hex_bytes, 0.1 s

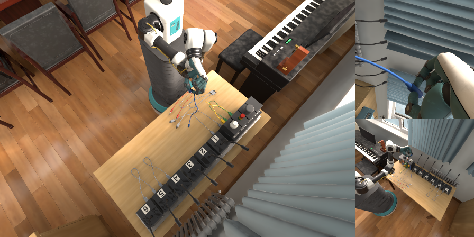R 52 644 355, -51 47 -72, 81 -1 -58, 2, tips 18 34 106, 18 57 108, 7 45 63, -10 43 56, -22 42 51. Base. Camera 1199, 0 94 35, 100 0 0

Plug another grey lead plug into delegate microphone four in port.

800800800800800800FFF800800800800800800800800800800800800800800800800800800
